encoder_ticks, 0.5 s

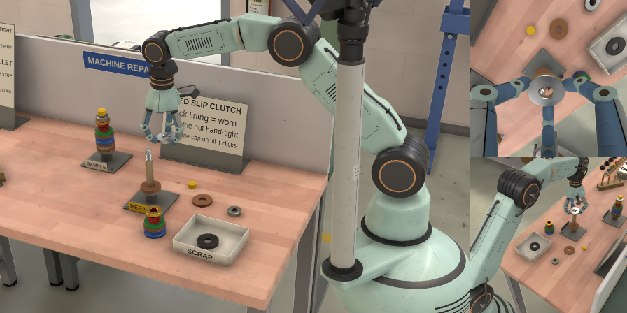R joints -36 37 66 -3 72 -103, 490 358 214, 0 1 -100, -76 64 0, 47, tips 0 -37 146, 27 15 146, -23 13 146. Torso joints 308. Base. Camera -838 962 1000, 73 -46 -50, -52 -85 1
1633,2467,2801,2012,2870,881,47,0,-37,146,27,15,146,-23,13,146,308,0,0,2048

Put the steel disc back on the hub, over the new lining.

1616,2576,2630,2013,2933,937,32,0,-23,142,15,3,141,-14,6,142,308,0,0,2048
